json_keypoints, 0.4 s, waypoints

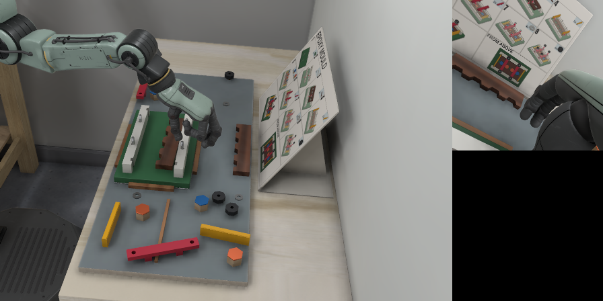R 646 -166 121, -1 0 -100, 99 -16 -1, 48, tips 19 22 149, 31 90 150, 8 90 150, -13 48 80. Base. Camera 681 -1146 892, 4 77 -64, 100 0 7
{"arm": {"points": [647.1, -165.9, 241.0, 612.7, -160.0, 121.2, 680.1, -171.2, 120.8], "thumb": [18.9, 22.4, 148.8], "index": [30.6, 89.7, 149.8], "middle": [8.1, 89.9, 149.6], "ring": [-13.5, 48.4, 79.5]}, "base": [0.0, 0.0, 0.000]}

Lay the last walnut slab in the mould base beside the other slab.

{"arm": {"points": [760.2, -94.9, 230.5, 726.3, -91.6, 110.5, 794.6, -96.7, 110.6], "thumb": [19.0, 22.1, 148.8], "index": [30.5, 89.4, 149.8], "middle": [8.0, 89.5, 149.6]}, "base": [0.1, 0.0, 0.000]}
